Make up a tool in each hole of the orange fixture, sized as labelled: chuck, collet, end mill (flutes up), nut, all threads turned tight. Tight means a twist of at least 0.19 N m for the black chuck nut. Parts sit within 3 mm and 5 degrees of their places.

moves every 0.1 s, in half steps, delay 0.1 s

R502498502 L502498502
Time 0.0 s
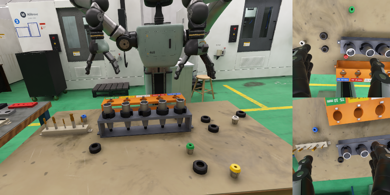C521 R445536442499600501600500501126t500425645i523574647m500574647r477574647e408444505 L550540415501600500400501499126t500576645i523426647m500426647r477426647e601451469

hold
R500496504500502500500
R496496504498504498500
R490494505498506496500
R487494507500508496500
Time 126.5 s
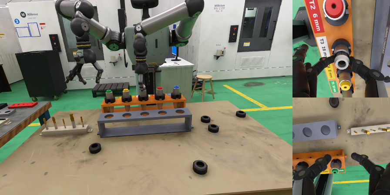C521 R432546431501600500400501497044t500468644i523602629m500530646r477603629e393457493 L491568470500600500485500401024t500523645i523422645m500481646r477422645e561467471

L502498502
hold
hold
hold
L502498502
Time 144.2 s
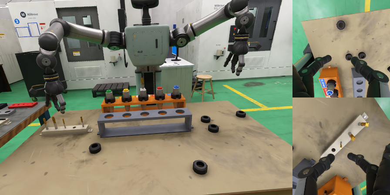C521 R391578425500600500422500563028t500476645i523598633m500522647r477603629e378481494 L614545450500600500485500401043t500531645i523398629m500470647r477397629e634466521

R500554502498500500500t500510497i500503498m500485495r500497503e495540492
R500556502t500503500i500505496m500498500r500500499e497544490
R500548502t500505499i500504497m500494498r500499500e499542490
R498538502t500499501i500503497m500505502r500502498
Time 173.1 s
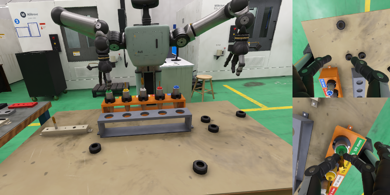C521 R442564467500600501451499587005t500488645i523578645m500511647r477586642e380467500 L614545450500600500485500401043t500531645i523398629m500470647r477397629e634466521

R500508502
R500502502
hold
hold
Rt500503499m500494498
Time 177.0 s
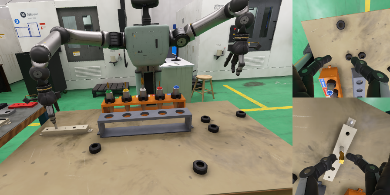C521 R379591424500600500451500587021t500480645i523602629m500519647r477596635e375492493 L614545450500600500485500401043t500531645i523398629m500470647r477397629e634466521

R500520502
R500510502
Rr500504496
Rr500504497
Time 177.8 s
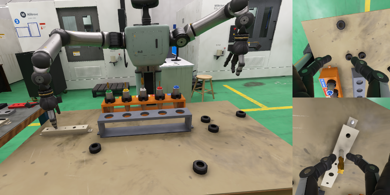C521 R379596424500600499451501587021t500480645i523602629m500519647r477602630e376494493 L614545450500600500485500401043t500531645i523398629m500470647r477397629e634466521

Rt500504500m500494499
Rt500504500
Rt500504500m500495500
Rt500504500m500496500
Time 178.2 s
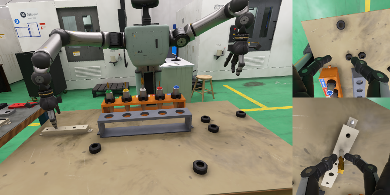C521 R379596424500600499451501587013t500483645i523602629m500514646r477603629e376494493 L614545450500600500485500401043t500531645i523398629m500470647r477397629e634466521

Rt500504500m500496500
Rt500501500m500497499
Rt500504498i500497503m500492496r500496503
Rt500505497i500494505m500490495r500494505
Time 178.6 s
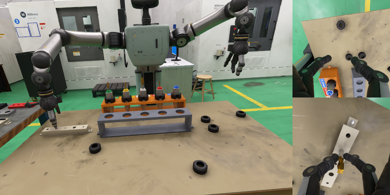C521 R379596424500600499451501587009t500485645i523602629m500512647r477603629e375494493 L614545450500600500485500401043t500531645i523398629m500470647r477397629e634466521

Ri500494505m500491496r500494505
R500484502t500506498i500494505m500491497r500494505
R500458502i500494505r500494505
R506430503i500493505r500493505
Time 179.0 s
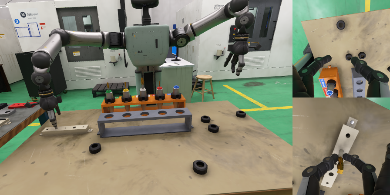C521 R379595424500600499451501587008t500485644i523596634m500511646r477596635e375494493 L614545450500600500485500401043t500531645i523398629m500470647r477397629e634466521

R517408504r500493504
R537406506r500493504
R561416510i500496502r500493504
R582432514i500495503r500493504e514466495
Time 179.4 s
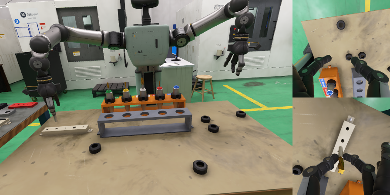C521 R383578425500600499451501587007t500486644i523589639m500511646r477587640e374487496 L614545450500600500485500401043t500531645i523398629m500470647r477397629e634466521

R596446514i500495503r500493503e523454490
R600460516i500495503r500495502e526460483
R604468518502498498500e530466479
R606476517e536466476
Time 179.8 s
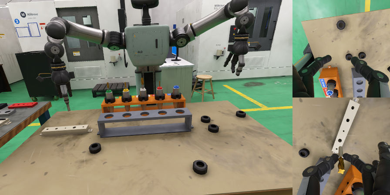C521 R403566427499600499451501587007t500486644i523584643m500511646r477579644e378478495 L614545450500600500485500401043t500531645i523398629m500470647r477397629e634466521

R606482517e539472472
R606484519e539482468
R607484521e543480468
R607486523e553468469
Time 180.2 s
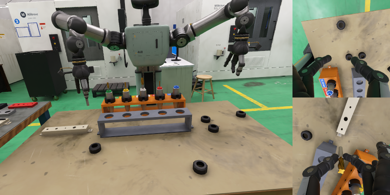C521 R426562431500600499451501587007t500486644i523582644m500511646r477579644e385472490 L614545450500600500485500401043t500531645i523398629m500470647r477397629e634466521

R607486523500498500500e557468468
R605486526e557478468
R604486530e557486468
R604486532e559486470
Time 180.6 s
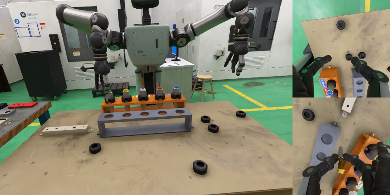C521 R450559436499600499450500587007t500486644i523582644m500511646r477579644e397466484 L614545450500600500485500401043t500531645i523398629m500470647r477397629e634466521

R602486534e561486472
R600486536502498498500
R600486538
R601486540e579472486
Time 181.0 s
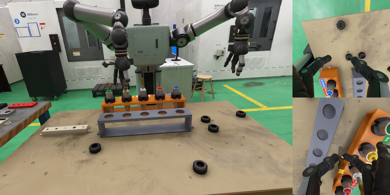C521 R473556442499600499450500587007t500486644i523582644m500511646r477579644e410463477 L614545450500600500485500401043t500531645i523398629m500470647r477397629e634466521

R599486540e582466494
R597484545e579480490
R597486547e577492488
R595488547
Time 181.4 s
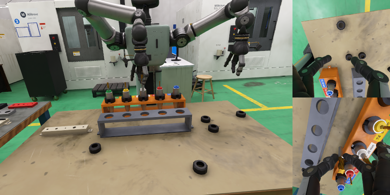C521 R495553451499600499450500586007t500486644i523582644m500511646r477579644e428457475 L614545450500600500485500401043t500531645i523398629m500470647r477397629e634466521

R595488547500498498500
R597488548
R597490548
R593494547
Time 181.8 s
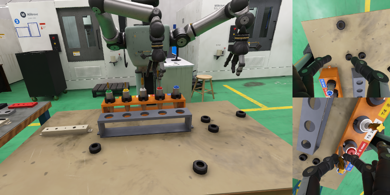C521 R517551461500600499449500586007t500486644i523582644m500511646r477579644e446457474 L614545450500600500485500401043t500531645i523398629m500470647r477397629e634466521

R591498547
R579504542
R555512529e560508514
R532512517
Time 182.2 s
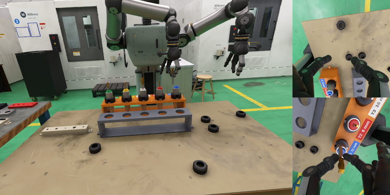C521 R537551470500600499449500586007t500486644i523582644m500511646r477579644e465458476 L614546450500600500485500401043t500531645i523398629m500470647r477397629e634466521

R511504509
hold
hold
hold
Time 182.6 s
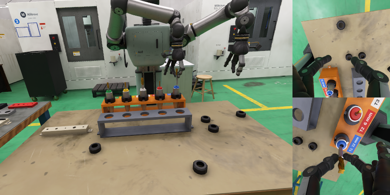C521 R541553473500600499449501586007t500486644i523582644m500511646r477579644e469459477 L614545450500600500485500401043t500531645i523398629m500470647r477397629e634466521

hold
R496506504502500500500
R494512505
R494512505
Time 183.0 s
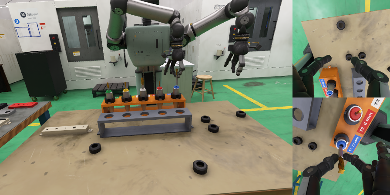C521 R541554473500600500449500586007t500486644i523582644m500511646r477579644e469459477 L614545450500600500485500401043t500531645i523398629m500470647r477397629e634466521

R496510502
R496510502
R498508502
hold
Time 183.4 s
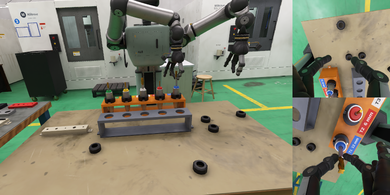C521 R541556473500600500449500586007t500486644i523582644m500511646r477579644e469461476 L614545450500600500485500401043t500531645i523398629m500470647r477397629e634466521

hold
hold
hold
R496498502
hold
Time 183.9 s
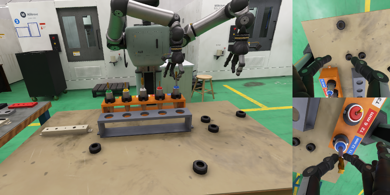C521 R541557473500600500449500586007t500486644i523582644m500511646r477579644e469461476 L614545450500600500485500401043t500531645i523398629m500470647r477397629e634466521

R496498502
hold
hold
R498510502
R500524500
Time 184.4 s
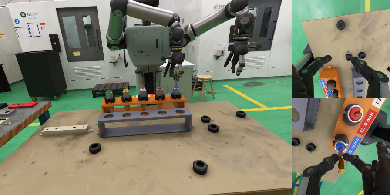C521 R541557473500600500449500586007t500486644i523582644m500511646r477579644e469461476 L614545450500600500485500401043t500531645i523398629m500470647r477397629e634466521

R500530500
R498528502
R496522502500500500500
R498516502
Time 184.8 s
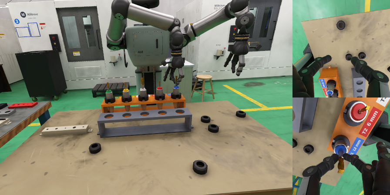C521 R541564473500600500449500586007t500486644i523582644m500511646r477579644e470464474 L614546450500600500485500401043t500531645i523398629m500470647r477397629e634466521

R498508502
hold
hold
hold
Lt500503501i500501501m500498500r500502501
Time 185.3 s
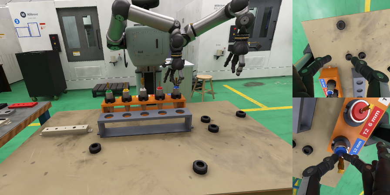C521 R541566473500600500449500586007t500486644i523582644m500511646r477579644e471466474 L614545450500600500485500401043t500531645i523398629m500470647r477397629e634466521

Lt500513504i500507506m500487503r500508506
Lt500525504i500517512m500476503r500516511
Lt500536501i500524515m500464500r500523514
Lt500531498i500521512m500468497r500521512
Lr500513507
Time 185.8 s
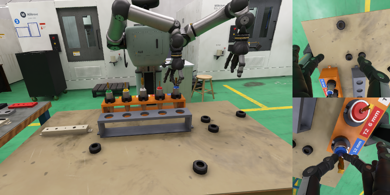C521 R541566473500600500449500586007t500486644i523582644m500511646r477579644e471466474 L614545450500600500485500401089t500553649i523413640m500446650r477413640e634466521

Lt500513497
Lt500508497
Lt500504498i500501500r500501500
Rt500503499m500495498 Lt500498499i500504500m500503500r500504500
